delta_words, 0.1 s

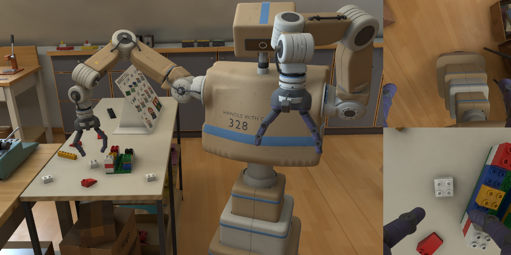R -399 587 1232, 5 100 1, 95 -5 31, 55, tips 0 -36 146, 0 35 146. L 227 374 794, 0 100 0, -93 0 36, 126, tips 0 75 146, 0 -74 147. Base. Camera 666, -1 38 93, 100 3 0

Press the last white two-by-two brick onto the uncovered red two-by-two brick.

R left 10 down 26 away 18 ccw 4 open 1t500500500i500500500 L left 1 tipaway 0 B500500500
